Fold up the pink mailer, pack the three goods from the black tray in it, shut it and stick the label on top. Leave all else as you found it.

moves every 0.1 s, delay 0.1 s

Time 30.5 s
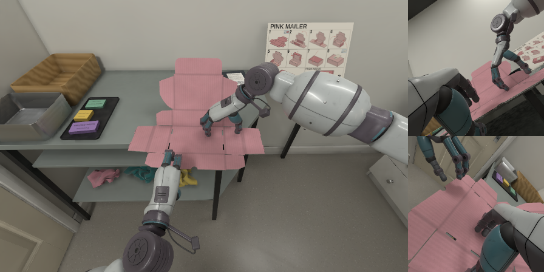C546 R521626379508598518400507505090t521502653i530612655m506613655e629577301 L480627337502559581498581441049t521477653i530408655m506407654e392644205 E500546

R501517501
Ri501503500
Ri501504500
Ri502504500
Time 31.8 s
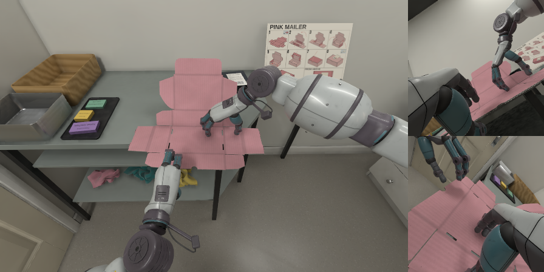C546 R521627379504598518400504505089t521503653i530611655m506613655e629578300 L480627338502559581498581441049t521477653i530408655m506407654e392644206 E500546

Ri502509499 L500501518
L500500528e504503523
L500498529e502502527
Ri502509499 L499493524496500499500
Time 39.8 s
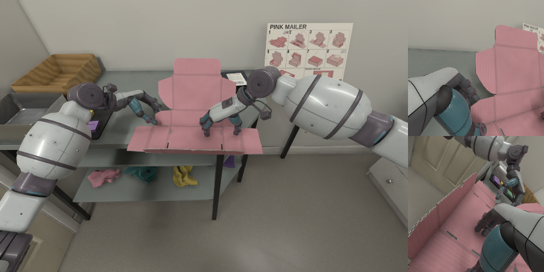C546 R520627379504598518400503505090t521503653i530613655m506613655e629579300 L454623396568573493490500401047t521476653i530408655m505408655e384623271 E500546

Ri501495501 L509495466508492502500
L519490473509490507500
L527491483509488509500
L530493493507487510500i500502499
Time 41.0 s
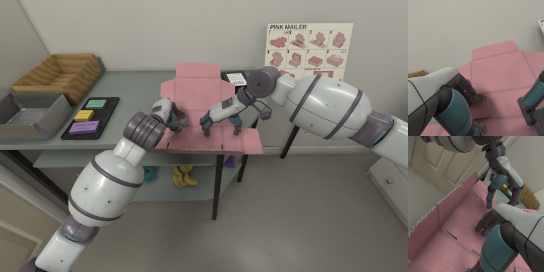C546 R521627379504598518400503505090t521503653i530613654m506613655e629579300 L478621391520586548526542413047t521476653i530409655m505408655e408641263 E500546

L506506507503499506500
L501501501499500499500i500499500
Ri501495502 L497499496496501495500
L492495493493502491500
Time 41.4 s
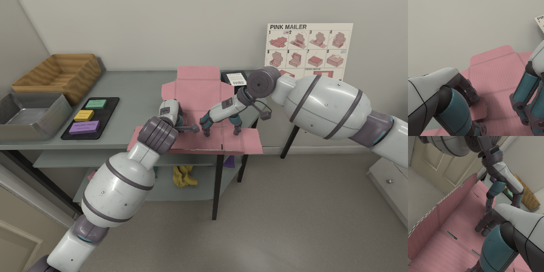C546 R521627379504598518400503505090t521503653i530613654m506613655e629579300 L479622391519586548526543413047t521476653i530408655m505408655e410642263 E500546

L486492491491504486500
L480492491490506485500
L476495493491509486500e467488493
L476498495493512487500e462485490
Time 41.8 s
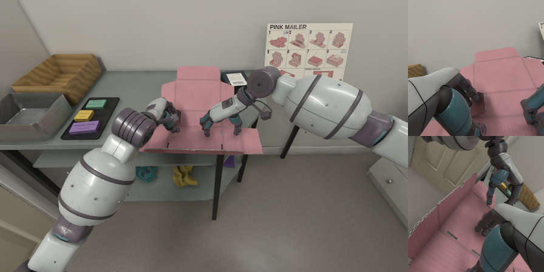C546 R521627379504598518400503505090t521503653i530613655m506613655e629579300 L472618386540585534524526407047t521476653i530408655m505408655e400638261 E500546

L475501497494514488500
L473503500495514489500
L469505502495513490500
Ri501496500 L463504494500508496500
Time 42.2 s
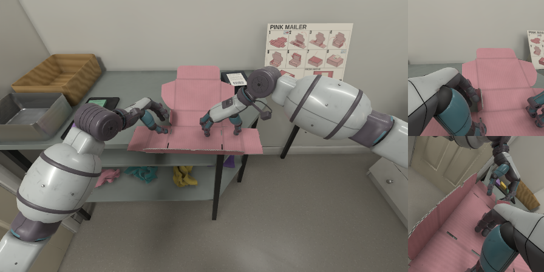C546 R521627379504598518400503505090t521503653i530613655m506613655e630579300 L462618384558579518508516402047t521476653i530408655m505408655e384631257 E500546

L456503482506500503500
Ri501496500 L460506467510495507500
L469510456511494509500e477499433
L480513451511494509500e483499430
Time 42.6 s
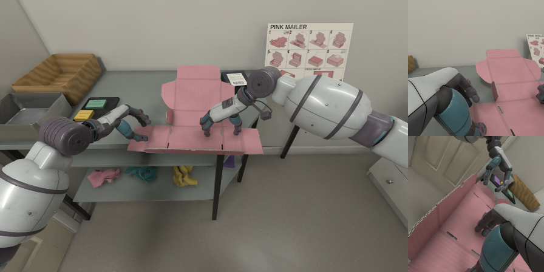C546 R521627379504598518400503505090t521503653i530613654m506613655e630579300 L445620371550581530510529405047t521476653i530408655m505408655e372629234 E500546

L489514451510494508500
L499517450510495508500
L509519449510495509500
L522520456511494509500
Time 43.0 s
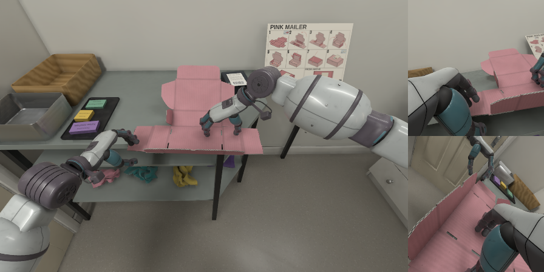C546 R521627379504598518400503505090t521503653i530613654m506613655e630579300 L443626349537580547513546412047t521476653i530408655m505408655e376633203 E500546

L536518471511494509500
Ri502496501 L537513491508495507500
L521503515504497505500
L506495531498500502500
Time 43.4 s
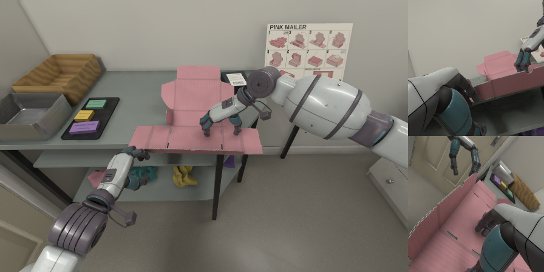C546 R520627380504598518400503505091t521503653i530614654m506613655e629579300 L454630344525576560514558420047t521476653i530408655m505408655e400646193 E500546

L501489535490503499500
Ri502494502 L505485532484505497500
L512485525481506497500
L520486517481506499500
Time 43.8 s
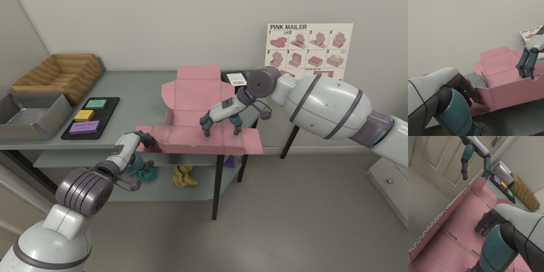C546 R521627379504598518400503505090t521503653i530612655m506613655e630578300 L458624356531586542510541409047t521476653i530409655m505408655e392644222 E500546

Ri501496501 L525488510482506502500
L528491502484505506500i500499500
L531496494486504511500
Ri501496500 L531501488489503514500i500499500
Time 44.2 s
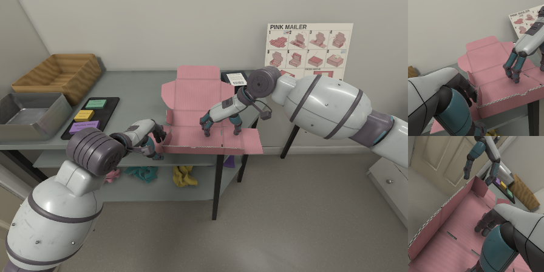C546 R521627379504598518400503505090t521503653i530613655m506613655e630578300 L469621355525595518501519402047t521476653i530408655m505408655e394640248 E500546

L525507485492502513500
L517509487495501510500
L507505494
L502500505
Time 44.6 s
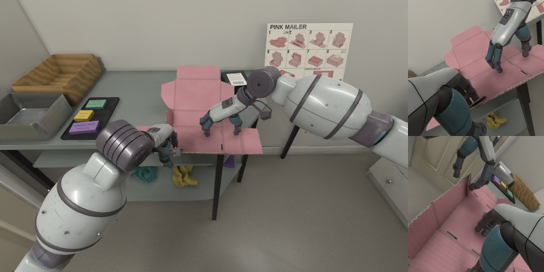C546 R521627379504598518400503505090t521503653i530613655m506613655e629579300 L476623349511599511498511401048t521476653i530407655m505408655e398640256 E500546

L500496519501500498500e501496510
Ri501496501 L497493528502500496500i500501499
L490493532502500494500
L480494527501500492500i500501500
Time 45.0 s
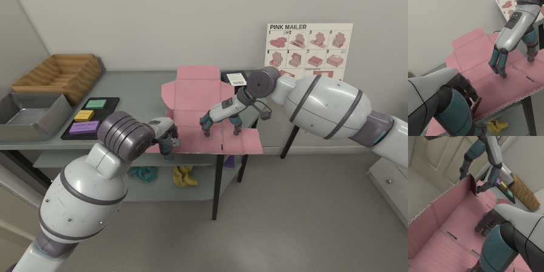C546 R521627379504598518400503505090t521503653i530613655m506613655e629579300 L474620359516598513498513401048t522476653i530408654m505408655e399638260 E500546

L468498516500500488500
L462500505501500486500
L463500499504499488500
L471501495509499493500
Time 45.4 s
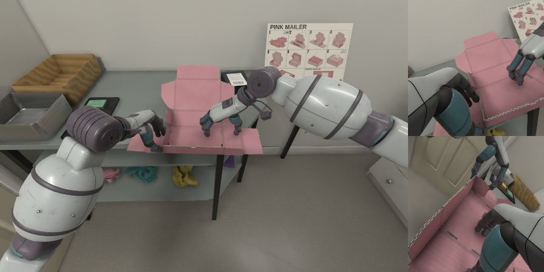C546 R521627379504598518400503505090t521503653i530613655m506613655e630579300 L461618362533593515501516401048t522477653i530408654m505408655e391638249 E500546

L481503492514498500500
L486504490517497505500
L488506489518497506500
L489508490518498506500
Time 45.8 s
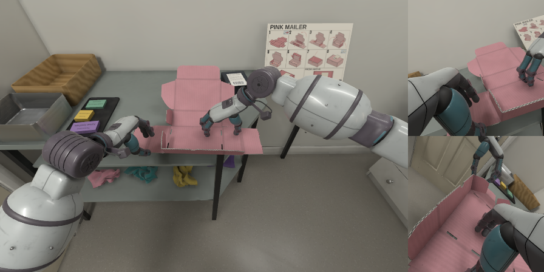C546 R521627379504598518400503505090t521503653i530613655m506613655e629579300 L453619358529588538503538408048t522476653i530408654m505408655e387641229 E500546

L490510491519498507500
L491512491519497507500
Ri502496500 L492515491518497506500
L492516494518497506500
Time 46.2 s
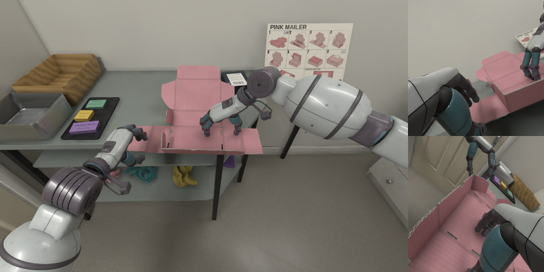C546 R521627379504598518400503505090t521503653i530613655m506613655e629579300 L448622355519577561501562422047t522476653i530408654m505408655e393645207 E500546

L493518496519497507500
L496519500519497507500
L499518505518497506500
Ri501496502 L500515507515498505500
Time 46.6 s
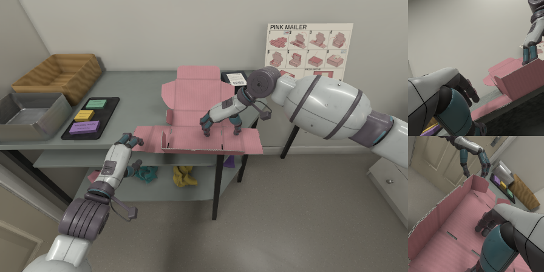C546 R521627379504598518400503505090t521503653i530613654m506613655e630579300 L445628355510558581497581442047t522476653i530408654m505408655e409649190 E500546

L501509505
hold
hold
hold
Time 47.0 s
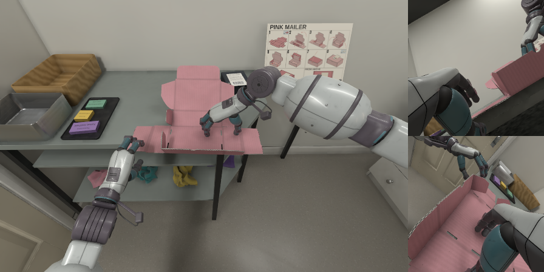C546 R521627379504598518400503505090t521503653i530613655m506613655e630579300 L445629356508553585495585447047t522476653i530408654m505408655e415651189 E500546

L501502517t500502500i500498500m500498500
L501502531
L500499534i500498500
Ri502496500 L499493527
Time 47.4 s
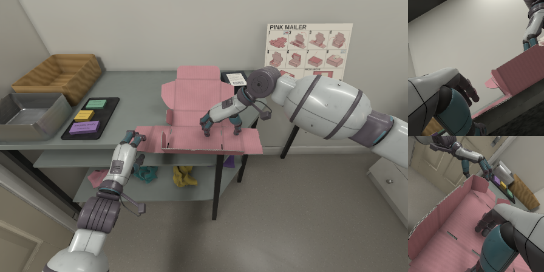C546 R521627379504598518400503505090t521503653i530613655m506613655e629578300 L445629365508553585495585447051t522478653i530406655m505406655e414653199 E500546

L498479516499500501500
L498466507498500501500
L501460503497500500500
L505459504495500500500
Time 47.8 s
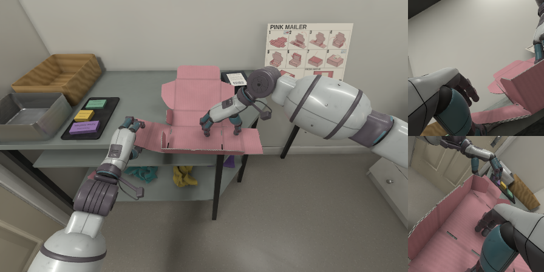C546 R521627379504598518400503505090t521503653i530613654m506613655e630579300 L445616369508555583495584445053t522480653i530406655m505406655e407651209 E500546

L511461505492500501500
L518463506490500501500t500498500e483492548
L525469508487500501500
L530475509484500501500t500497500
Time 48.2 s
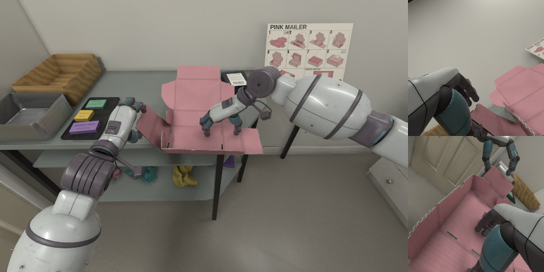C546 R521627379504598518400503505090t521503653i530613654m506613655e630579300 L452600371507566575494575434053t521479653i530406655m505406655e401648229 E500546

L532483509481500502500
Ri501496501 L532491509480500502500
L529498509480500502500
L526503509480500502500
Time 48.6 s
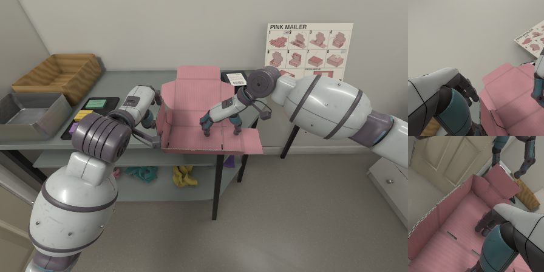C546 R521627379504598518400503505090t521503653i530613654m506613655e629578300 L466596373504584553492554416051t521478653i530406655m505406655e408644257 E500546

L525508509480500501500
Ri501496502 L523513508480499501500
L517518507483499502500t502500501
L509515506487500501500t503501501
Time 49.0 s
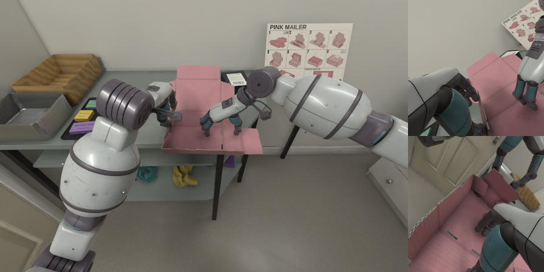C546 R521627379504598518400503505090t521503653i530613655m506613655e629578300 L475600374502596529492529405050t520476653i530406655m505406655e418639275 E500546

L492506505491502500500
Ri502496500 L477499504495505500500
L464501504497507500500
R501514501 L457506505498507500500t499501499
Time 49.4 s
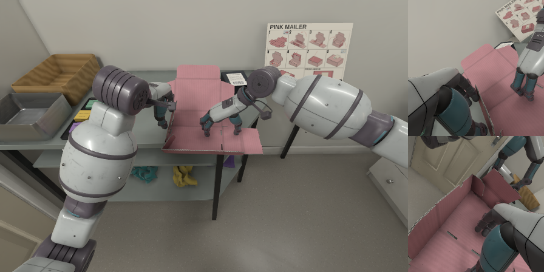C546 R521627379504598518400503505090t521503653i530613655m506613655e629579300 L467601374503598520485520403051t523478654i530406654m505406655e413636276 E500546

R502504501 L456513505499507500500
R502493500 L458519504500506500500
R501488500 L461524503501505499500
R500486500i499500500 L466525501502504499500
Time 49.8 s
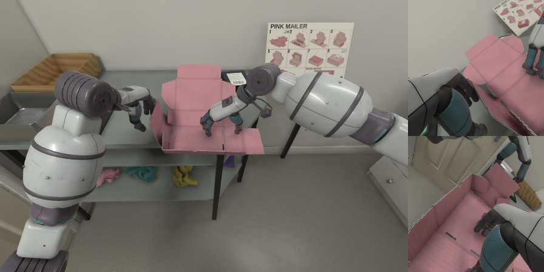C546 R521624379508598517400507505089t521503653i532610655m506613655e629576300 L449608375505598519476520405052t522478653i530406654m505406655e401636265 E500546

R500491499i499503499 L479516500
Ri499503499 L493506500500501500500
hold
Ri499501500
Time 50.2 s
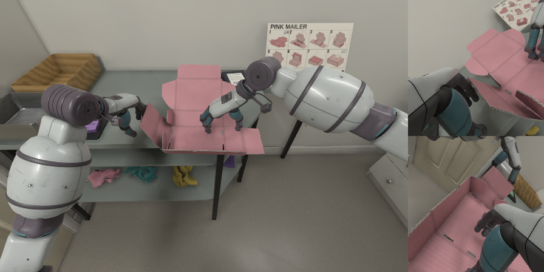C546 R521622379509598517401509505090t521503653i530612654m506613655e629575301 L443613376506598520474521406052t522478653i530406654m505406655e397637260 E500546

hold
hold
L500500499
R500500499 L500499498
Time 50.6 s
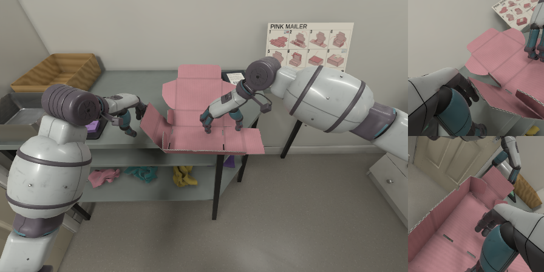C546 R521622379510598517401509505090t521503653i530613655m506613655e629575301 L444613376506598520474521406052t522478653i530406654m505406655e397637260 E500546

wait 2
R500500500
L500500500
R501498500t500503500i500499500m500499500 L499498500t500499500i500501500m500502499
R506481500499501501500t500506500i500495500m500495500 L493486500501505502500t500495500i500505500m500506499
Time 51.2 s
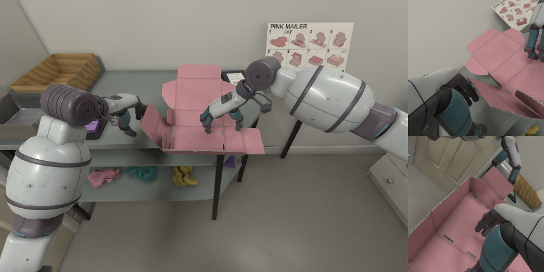C546 R521622378510598517401509505090t521503653i530613655m506613655e629575301 L443612375506598520474521406052t522478653i530406654m505406655e397637260 E500546

R513463501498502502500t500509500i500492500m500492500e509482499 L487472501501510503500m500505500
R517464502494505505500t500511500i500490500m500490500e512484496 L492465502500514504500i500505500m500504500
R519477503490509509500t500511500i500489500m500489500 L503468502500517505500t500496500i500505500m500504500
R520488506488511510500t500511500i500489500m500489500 L515473503500519505500i500505500m500505500
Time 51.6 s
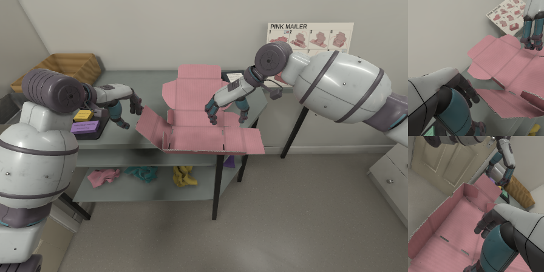C546 R527609379505599511401504510070t522513653i530604655m506604655e634570299 L441600376504598520458520411042t522474653i530412654m505412654e390628269 E500546

R522491507488512510500t499500500i500499500m500499500 L521476504500519505500t500497500i500505500m500505500
R521495507488512511500t500510499i500493499m500496499 L525480504500518505500t500496500i500505500m500505500
R521497507488512511500t500499500i500497500m500497500 L527484503501518505500i500505500m500505500
R522499509488511510500t500503500i500495500m500495500 L530488503501519505500t499496500i500505500m500505500
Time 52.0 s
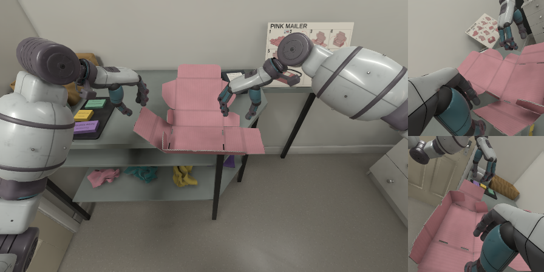C546 R535605381489599493405491528054t521522653i530595654m506597654e638572294 L450591377501598520434516427031t522470653i530418655m505418654e390619281 E500546

R521502510489511510500t500503500m500499500 L531492504500519505500t499496500i500505500m500505500
R520505512489512510500t501517498i500490499m500496499e506506490 L532497504500519505500t500496500i500505500m500505500
R520507513489512510500t500501500i500499500m500499500e505506492 L532502504500518504500t500496500i500505500m500505500
R518507514489512511500i500502500e503508493 L531506504500518504500t500496500i500505500m500505500
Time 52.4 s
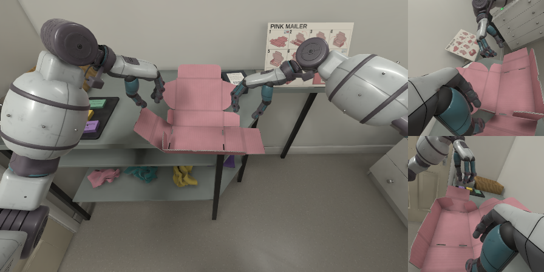C546 R543606385472594480413484547039t522530652i529588654m506592654e640575290 L463588378498598521414510449020t521465653i530424655m505425654e395614291 E500546

R516510514489511511500 L530511504500518505500t500495500i500505500m500505500
R514511515489511510500 L527515504501518505500t500495500i500505500m500505500
R512513516488512510500 L526520503501519505500t500495500i500505500m500505500
R510513516488512510500 L522523502501519505500t500495500i500506500m500505500e514501508
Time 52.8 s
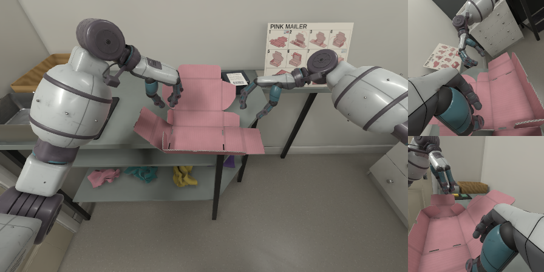C546 R549610391453583471426480564049t521524653i530592654m506593654e639580289 L476594380497597523403503474009t522460653i530430655m505431654e401612297 E500546

R509514516489512510500 L519526502500518505500t500495500m500504500
R506514517489512510500 L518535502500515504500t500495500
R504514517489512510500 L516543502500511503500t500495500
R501515516489511510500 L511548501500506501500t500495500
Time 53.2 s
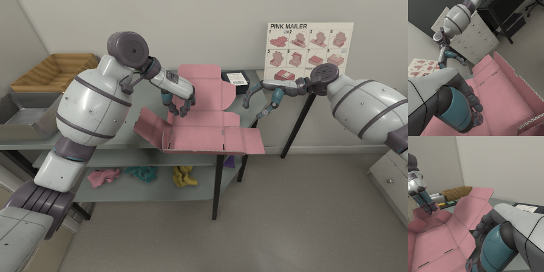C546 R552614398435569467441482579049t521524653i530592654m506593654e636586289 L484607381496597524400496499000t522454653i530435655m505435655e406614297 E500546

R500514517489511510500 L506546501t500495500
R497514516489512510500 L503535500t500494498i500505498m501502499
R497514515489512510500e493511499 L501523500t502483493i500512495m501506497
R496511512491509508500 L500516499t501489496i500509497m500504498
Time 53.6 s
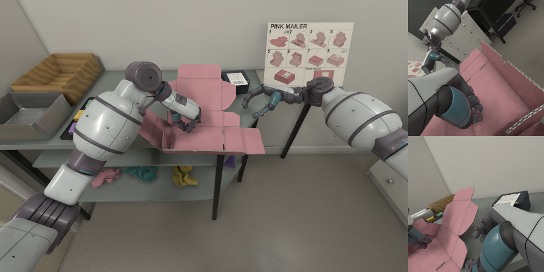C546 R551620405420552469458489590049t521524653i530592654m506593654e632591289 L487624381496597524400495503000t521450653i530436655m506436654e406620292 E500546

R496507508494507505500 L500515499t501496499i500504499m500501500
R498504504497504503500 L499514499t500499500i500501500m500498501
Lt500498499i500499500
L498514500
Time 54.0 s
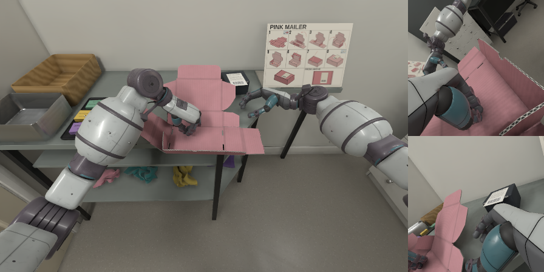C546 R550622409414543472467494594049t521524653i530592654m506593654e630594290 L487626382497597525400496502000t521452653i530439654m506438654e406621292 E500546

R499501502 L498514500t501497498
Li501498501
Lt501497499i501497501
hold
R499502503
hold
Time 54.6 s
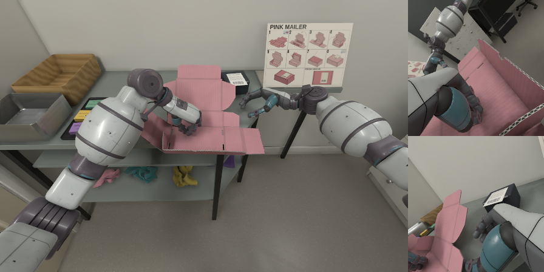C546 R550622409414544472467494594049t521524653i530592654m506593654e630594290 L487626382497597525400496502000t520453653i530439653m506437654e406621292 E500546

R499501503 Lt500497499
hold
Lt500498499
R494502500
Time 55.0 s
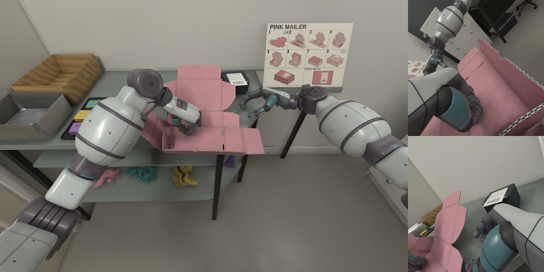C546 R550622409414544472467494594049t521524653i530592654m506593654e630594290 L487626382497597525400496502000t520452652i530439653m506437654e406621292 E500546

R480505497 Li501497501
R466508494
R460509493e495506501
R463506491500501499500
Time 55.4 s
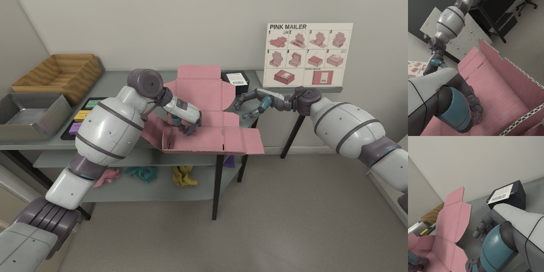C546 R540624407414544472466494594049t521523653i530592654m506593654e628596290 L487626382497597525400496502000t520453652i530439653m506437654e406621292 E500546

R472503485501502498500t500501500
R482500478501504496500
R492497474502507493500
R499495474502510491500
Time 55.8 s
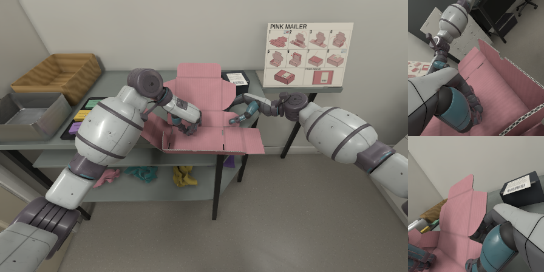C546 R529625399415548477470494595049t522524653i530592654m506593654e635594284 L488626382497597525400496502000t520453652i530439653m506437654e406621291 E500546

R506496479502512490500e537459484
R511497485501513489500e532451491
R515500490500512488500e525454494
R517502492499510489500i500499500e518466493
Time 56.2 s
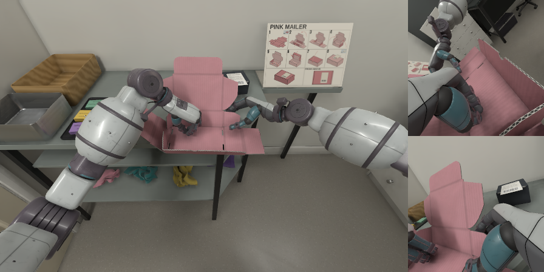C546 R532624391421561493488495599049t522524653i530593654m506593654e649575279 L488626382497597525400496502000t520453652i530439653m506437654e406621292 E500546

R513500490500509490500i501498500e513483489
R505497484501508491500e510499485
R497495481503508491500
R487493483505510491500i500497500
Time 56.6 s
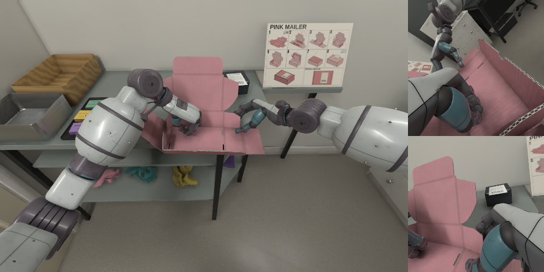C546 R537623385431572504500495600049t522524653i530594655m506593654e654573273 L487626382497597525400496502000t520453652i530439653m506437654e406621291 E500546

R478490487507511491500
R472490495505512490500 Li501496502
R469491504501512488500i500498500
R468495512497512487500
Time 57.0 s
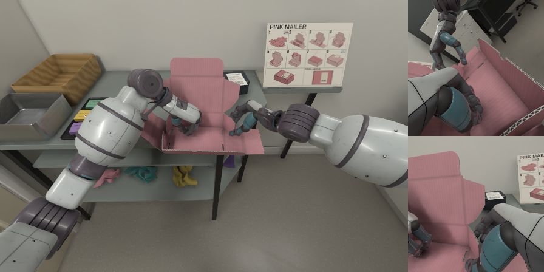C546 R529619381444580520516486598048t522524653i530591655m506593654e647582278 L487626382497597525400496502000t520453652i530439653m506437654e406621292 E500546

R469498517494511486500
R471505519496508484500
R473512519499505482500i500501500
R479516516502503483500
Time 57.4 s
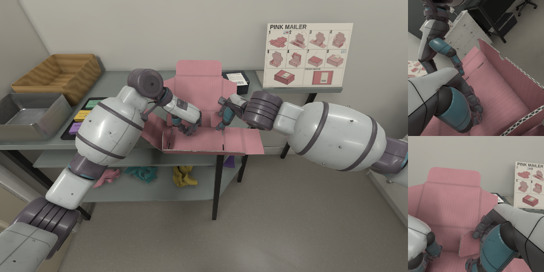C546 R518619388465591523527486595047t522524653i530590655m506593654e629585296 L488626382497597525400496502000t520453652i530439653m506437654e406621292 E500546

R485515512503501487500i500502500
R492511508502501492500
R498505504500500497500i500502500
R504495497498499505500e511495495
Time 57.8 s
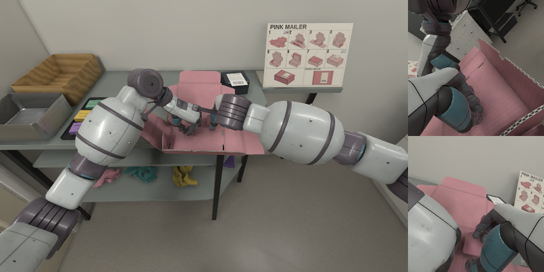C546 R513624392480594527527479594048t522524653i530591654m506593654e622587302 L488626382497597525400496502000t520453652i530439653m506437654e406621292 E500546

R511486490496498513500e525493484 Lt500498499
R518485485497497516500e537495471
R524490483499495517500e542496462
R527498483503492516500e545497454
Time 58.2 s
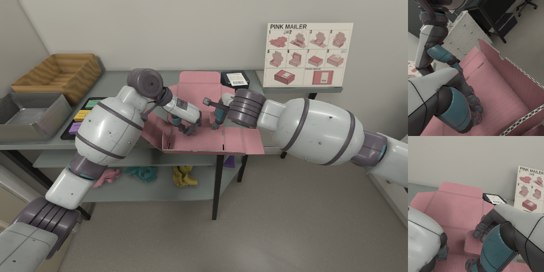C546 R518618386463590523526487596049t522524653i530593655m506593654e636584291 L487626382497597525400496502000t520453652i530439653m506437654e406621292 E500546

R528503484506489514500
R533506487505490511500
R539505491504492507500
R540505482505497500500
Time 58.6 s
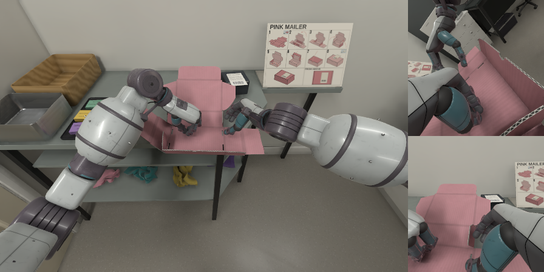C546 R531618379445580523516484597049t522524653i530593655m506593654e652581271 L487626382497597525400496502000t520453652i530439653m506437654e406621292 E500546

R537506468508503494500e528489456
R529510457510506492500e524494455
R520513451510506491500
R511516448510506490500
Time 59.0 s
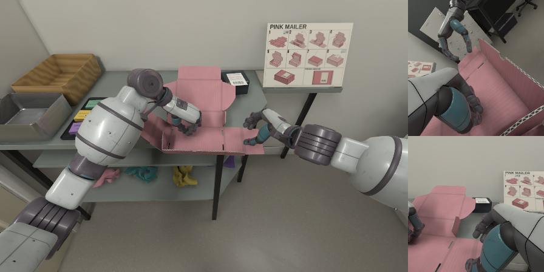C546 R546621364453581535518470594049t522524653i530593655m506593654e662578252 L487626382497597525400496502000t520453652i530439653m506437654e406621292 E500546

R502516447511506490500
R489518448510506490500e497522482
R477520453510506491500e486536494
R465518470510506491500e471555508
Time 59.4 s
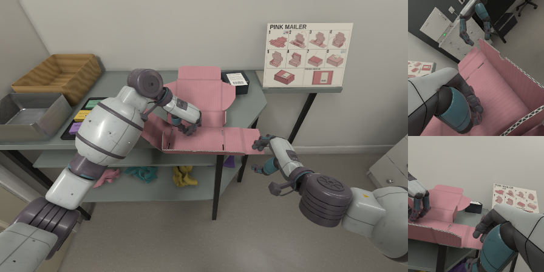C546 R546628342468580551520453586049t522524653i530593655m506593654e661587243 L487627382497597525400496502000t520453652i530439653m506437654e406621292 E500546

R455516489510506491500e456567520
R463511500507504493500
R482506502
hold
